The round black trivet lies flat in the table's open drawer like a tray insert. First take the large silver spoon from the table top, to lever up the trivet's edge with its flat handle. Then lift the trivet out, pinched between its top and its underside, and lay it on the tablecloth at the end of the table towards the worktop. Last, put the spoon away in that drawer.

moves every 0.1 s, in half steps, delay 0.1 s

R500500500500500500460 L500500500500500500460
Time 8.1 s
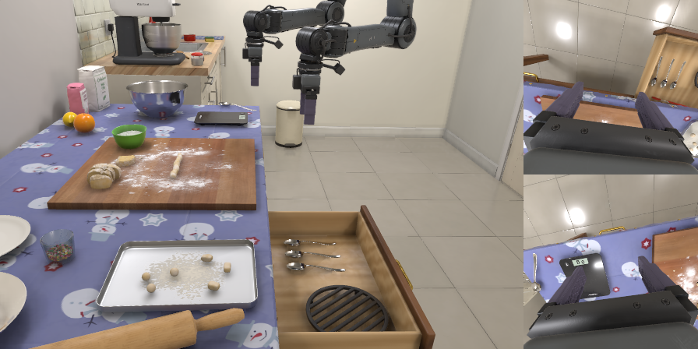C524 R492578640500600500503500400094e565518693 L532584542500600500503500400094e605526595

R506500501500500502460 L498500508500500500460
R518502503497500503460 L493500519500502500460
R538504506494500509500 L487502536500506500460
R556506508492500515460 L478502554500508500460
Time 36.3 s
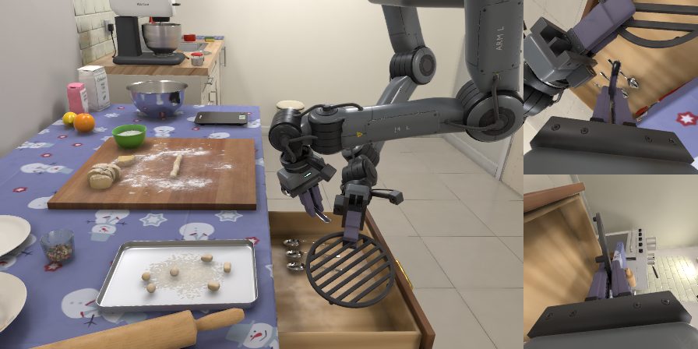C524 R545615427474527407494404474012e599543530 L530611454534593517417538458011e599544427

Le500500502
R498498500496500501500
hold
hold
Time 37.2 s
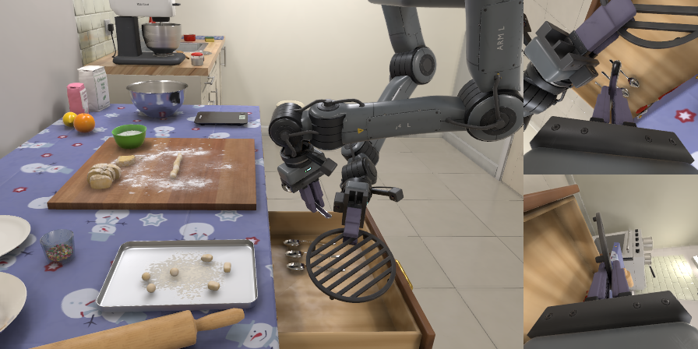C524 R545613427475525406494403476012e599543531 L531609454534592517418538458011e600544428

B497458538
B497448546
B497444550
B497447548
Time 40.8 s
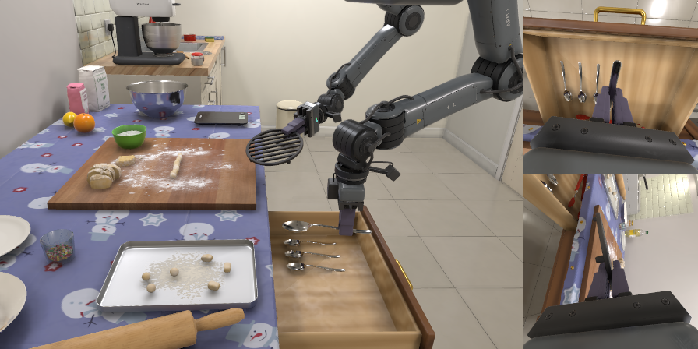C524 R515597545429527435485404477012e610516599 L547622445502600505494505400011e626537471

R422486585499520504500 L506532491493486502500
R423490584501520504500 L504520493498492501500
R423494584501522504500
R424494586499522504500 L498502500500500502500
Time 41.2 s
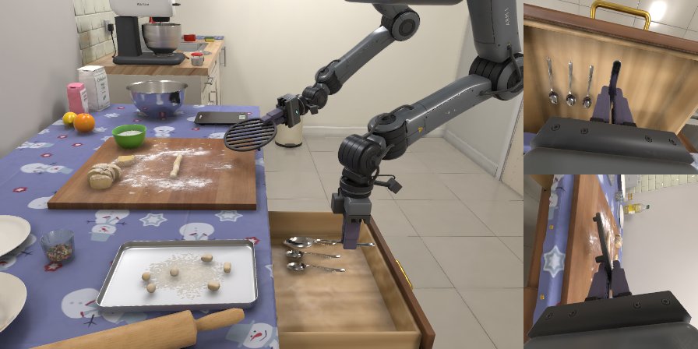C524 R498595564420527447482404478012e608519599 L549628443500600501503501400011e626536472

R424494586499520504500
R424496586501520502500
R424496588501522502500
R424494586499522504500
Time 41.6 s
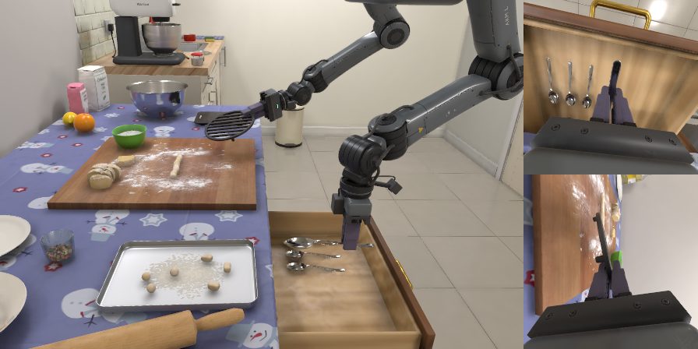C524 R481594583412527460479404480012e601525599 L549628443499600501503501400011e626536473

R423496584499520504500
R421498583501520504500
R420500581501520504500
R417504574501520504500
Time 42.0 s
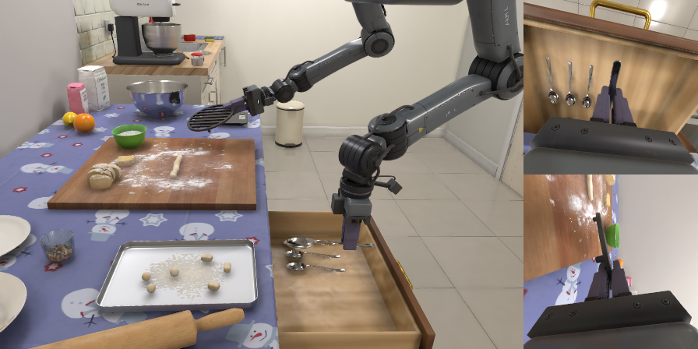C524 R464594602407526475477404483012e591532600 L549628443499600501503501400011e626536473

R412508568501522502500
R409512564501522504500
R408514561501520504500
R408514563501520502500
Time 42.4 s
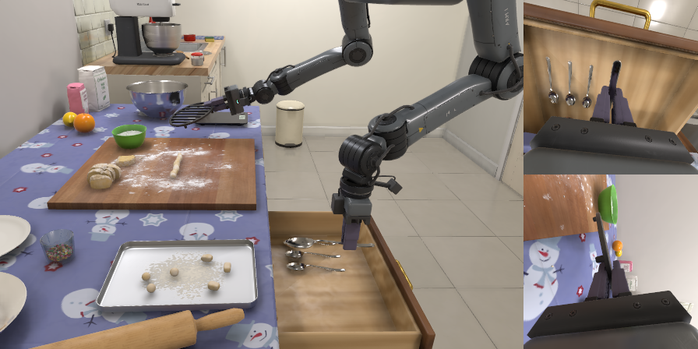C524 R445597617404525491476404486012e576539599 L549628443499600501503501400011e626536473

R410514560501518502500
R416518553501516504500
R429526544501514504500
R443532531501510502500
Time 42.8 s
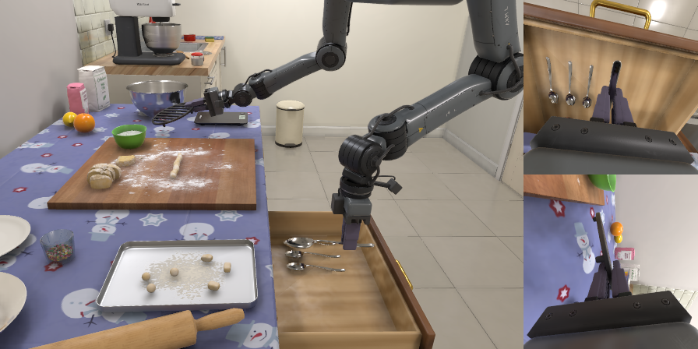C524 R426601629403525504475404489012e555544599 L549628443499600501503501400011e626536473

R459538516501506502500
R472538505
R484534500
R490526499
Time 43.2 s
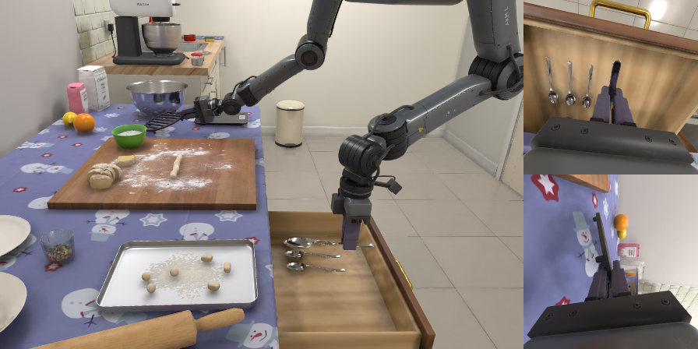C524 R417610633403524508475404489012e538543599 L549628443499600501503501400011e626536473

R494516500
R498510501
R502506500500500498500
hold
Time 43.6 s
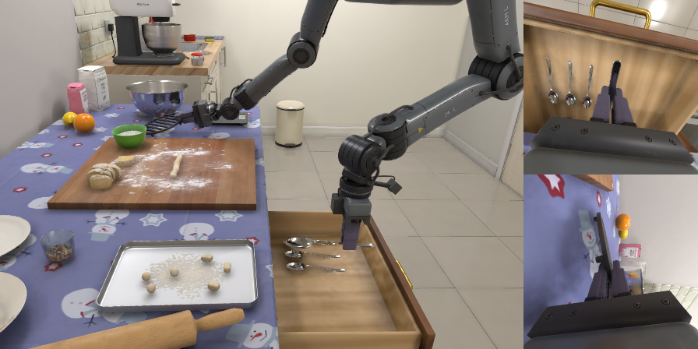C524 R416613633403523508476403489012e532542599 L549628443499600501503501400011e626536473

hold
hold
R500502498500500498540
hold
R500500500500500500500
